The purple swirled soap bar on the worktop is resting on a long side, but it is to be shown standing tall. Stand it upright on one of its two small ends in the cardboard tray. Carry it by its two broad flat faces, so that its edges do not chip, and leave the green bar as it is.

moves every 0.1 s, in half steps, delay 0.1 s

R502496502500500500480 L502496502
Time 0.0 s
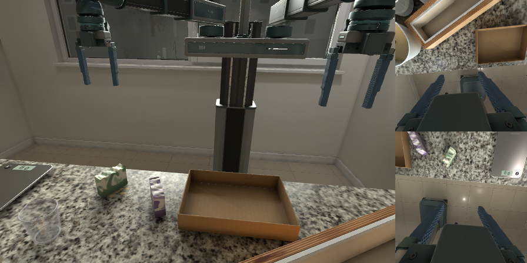C523 R428531412500600500401500511080e440468434 L579531362500600500401500511080e584468388

R514496491496496500500 L503496514496500500500
R535496474488490499500 L504496534492500502500
R560494455480482499500 L507494558486500501500
R577490439474476499500 L511492573480500503500
R585486430470474497500 L510490583478500503500
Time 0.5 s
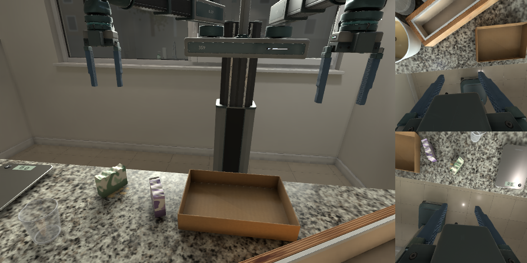C523 R437531405501600490400501502060e446468434 L580531370499600493401500511080e585468397

R589484428470472497500 L510490585478500503500
R589480428470472497500 L510488583478500501500
R589476428468472497500 L510486583478500501500
R579476440472476497500 L511486573480500503500
R562480455478482497500 L507488556484500503500
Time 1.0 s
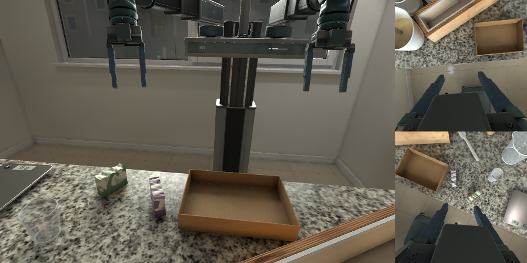C523 R460527386509593466403501477060e461468431 L583529391497596473401500511080e588468431

R537486472486488499500 L504492534
R515492489 L501494514496500500500
hold
hold
hold
hold
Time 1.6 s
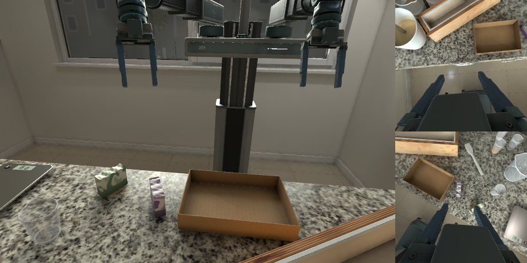C523 R466525381513590459405500470060e467468430 L584527397496594467401500511080e590468443

L502498504
hold
hold
R502496502 L500496504
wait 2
L502498502
R500500502 L502502502
R500510502e498512498 L502510502e500512498
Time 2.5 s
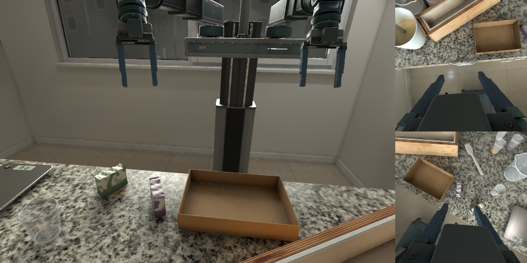C523 R466525381513590459405500470060e467468430 L584527397496594467401500511080e590468444

R500520502e498522498 L500520502e500522498
R502528502e498532498 L500530502e500532498
R502536502e500538498 L500538502e500538498
R502544502e500544496 L502546502e500544496
R500552502e500546492 L502552502e500546492
